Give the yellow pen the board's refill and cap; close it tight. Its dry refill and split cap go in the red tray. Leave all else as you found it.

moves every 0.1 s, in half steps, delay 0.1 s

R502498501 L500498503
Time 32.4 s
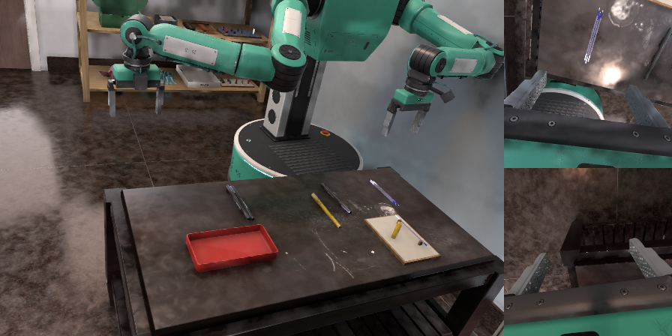C531 R440625501500600500588500548110e531578509 L626615520500600500412500452110e696565580

B500498500
B501491499
R499498502 B502482498
B504472497
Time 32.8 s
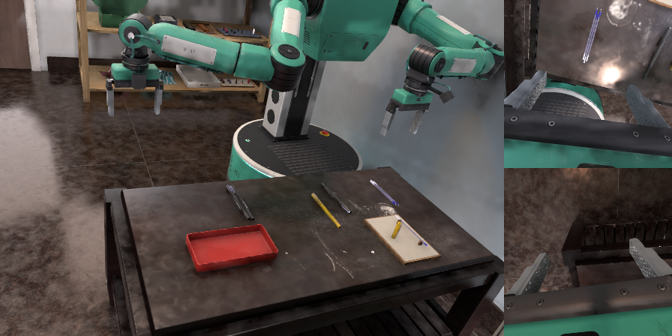C531 R438624500500600500588500548110e530578508 L624615519500600500412500452110e695565579

B505464496
L500498500 B505456495
B506449494
B507443493
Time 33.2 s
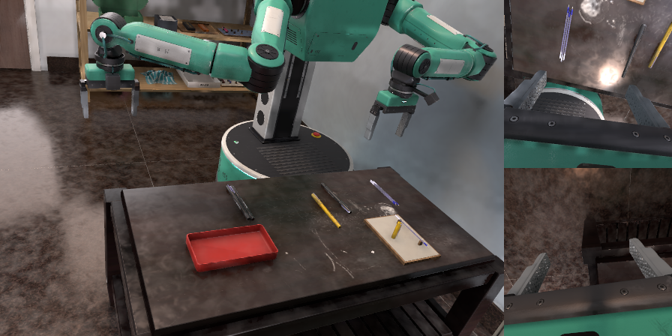C531 R423625493500600500588500547110e516578500 L609615509500600501412500453110e682565569

B507438492
B508434492
R500496503 B508430492
B508428492
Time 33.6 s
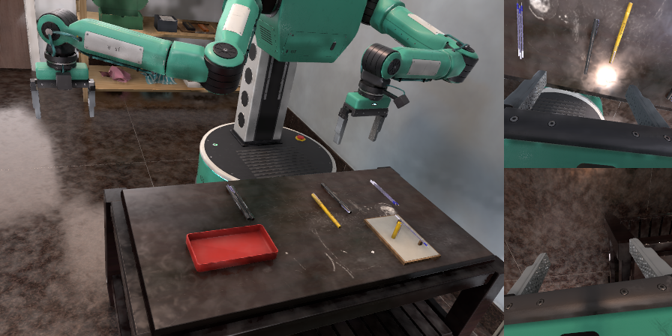C531 R398625481500600500589500545110e492578487 L584615493500600500411501455110e660565553

B508428491
B509429491
B508431492
B508433493
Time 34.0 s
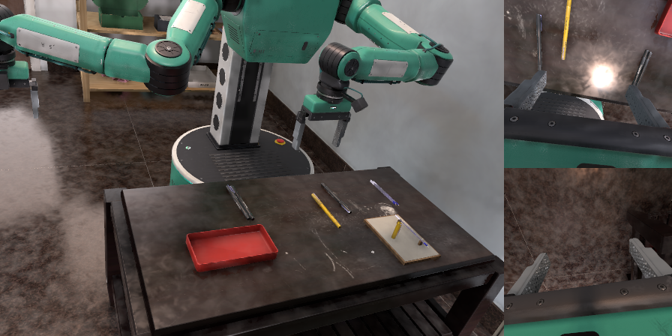C531 R369625468501600500590500543110e464578472 L556615475500600501409501458110e633565533

B507438493
B507443493
B506450494
B505457495
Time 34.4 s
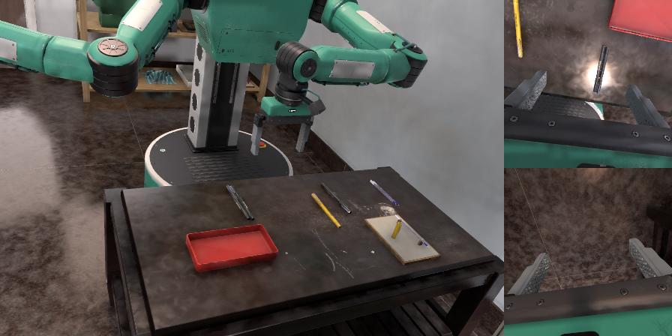C531 R344625458501600500591500541110e438578459 L531615461501600501409501459110e609565517

B504466496
B503474497
B502484498
B501493499
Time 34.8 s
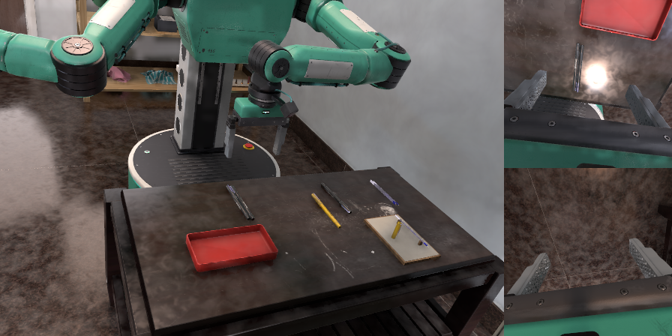C531 R331625453501600500592499540110e424578452 L518615454501600501408501460110e595565508

hold
hold
hold
hold
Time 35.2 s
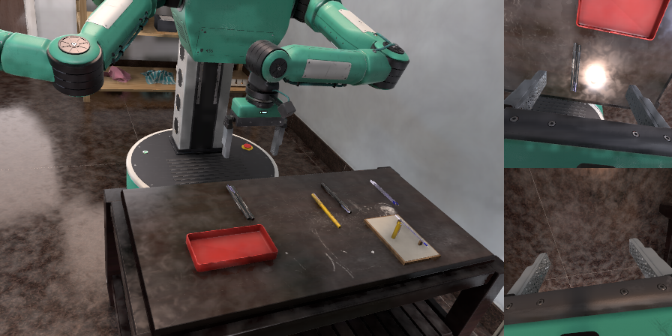C531 R330625452500600500592500540110e422578451 L518615454500600500408500460110e593565507

hold
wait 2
R499498504502500501500
R496498507503500503500
R492500512507500504500
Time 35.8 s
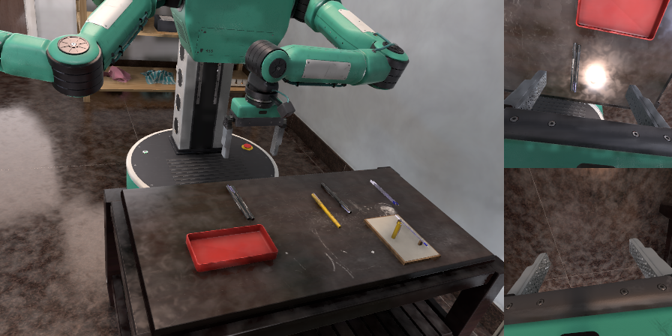C531 R330625453500600500592500540110e422578451 L518615454500600501408501460110e593565507

R487500518510500506500
R485500524515500507500
R481500528518500510500
R477498533521498513500e501522508
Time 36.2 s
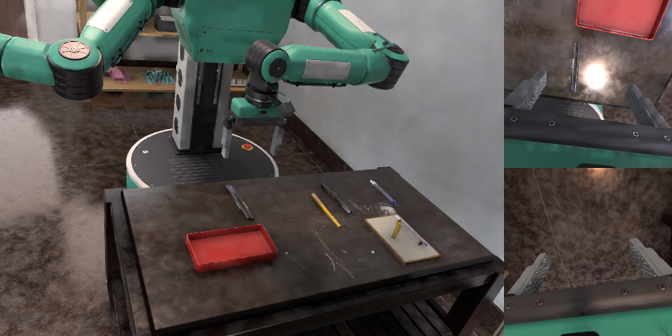C531 R328625456496600508592500540110e421581452 L518615454500600501408501460110e593565507

R473496537524498515500e501522508
R470492540528498516500e500530513
R466490545531498519500e497536516
R462486547534498522500e497538519
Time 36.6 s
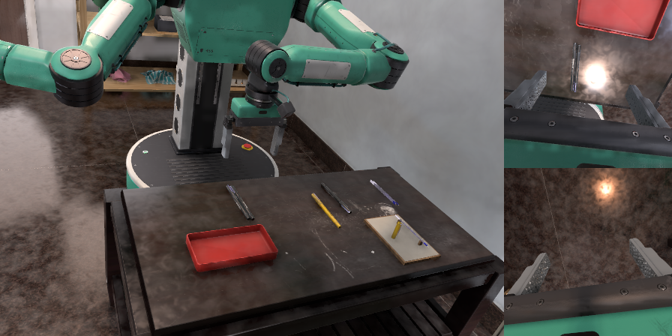C531 R322625463486596524591503541110e421586454 L518615454500600501408501460110e593565507

R458480548537496524500e496542520
R457472547539494526500e495546524
R454466547542492528500e495548527
R454458545546492529500e492548530
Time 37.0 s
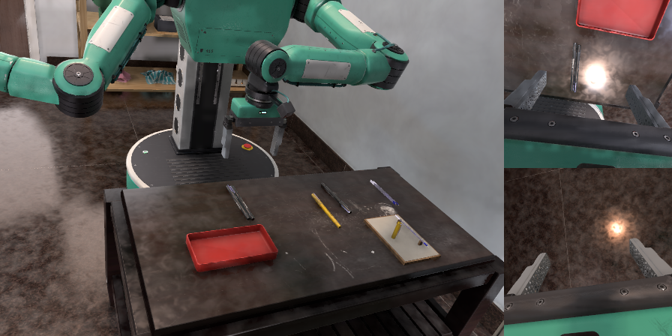C531 R313622472469583547589507545110e420594458 L518615454500600501408501460110e593565507

R455448537550490530500e491552535
R458436530553490533500e491552537
R469430518555490531500e491548537
R486426504556494530500e494544534
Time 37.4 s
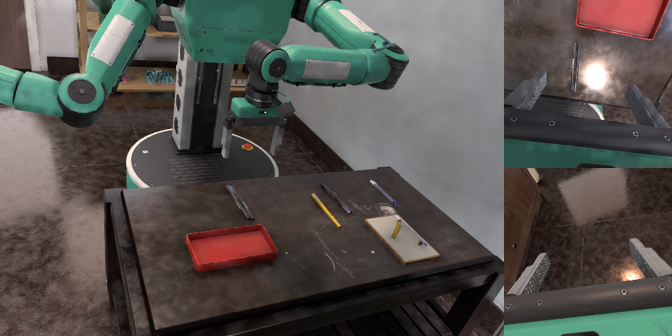C531 R303612480450553569584509554110e418604465 L518615454500600501408501460110e593565507

R504422490556498527500e495538530
R521420476553504527500e496530526
R536416465552506529500e496524523
R548418454552508534500e499524523
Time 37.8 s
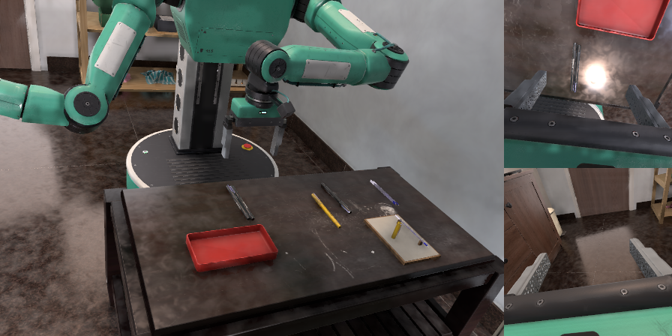C531 R304594477442506581581503558110e416613472 L518615454500600501408501460110e593565507

R560418443551508539500e500524521
R571422430553506543500e500524521
R585426417552504547500e500522524
R598436408552500553500e499522526
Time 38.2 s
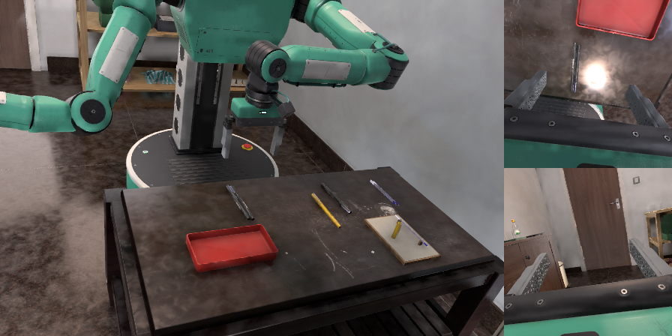C531 R315579466449466579583505556110e417617476 L518615454500600501408501460110e593565507

R610446400551494560500e495524527
R626458394549488572500e489526531
R644466392547474586500e477526536
R659472399547452604500e459526547
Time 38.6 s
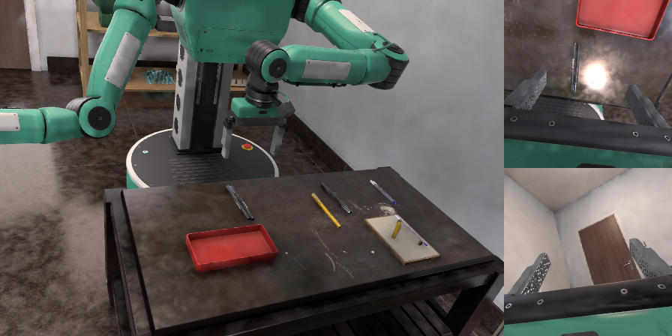C531 R338568445471423557575519563110e416622481 L518615454500600501408501460110e593565507

R672480414550432617500e440524557
R684492434556430622500e426518561
R696504453556448619500e423512558
R706512469541478612500e428502549
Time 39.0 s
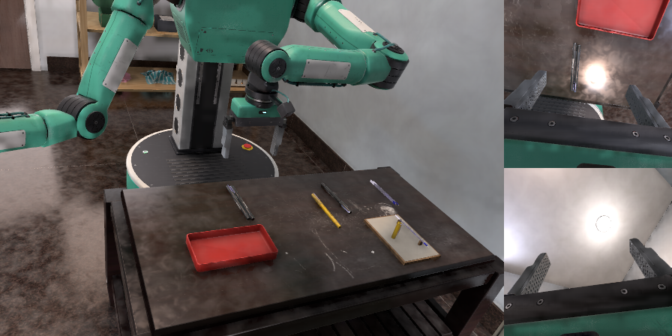C531 R373564427526407526518531594110e406627492 L517615454500600501408501460110e593565507

R717512478516502604500e429490536
R706496485491512577500e433478519
R678474490478512541500e441470502
R651462493477508514500e450464491
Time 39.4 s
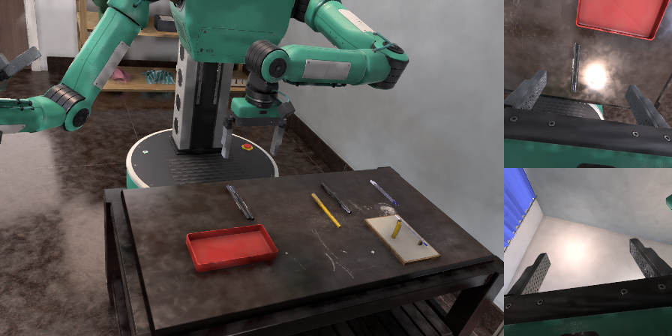C531 R416566422580441515496519598110e393626500 L518615454500600501408501460110e593565507

R640466500480506501500e452462488
R639482507484508500500e455462488
R639500514489508501500e457462489
R634518523492510503500e457458489
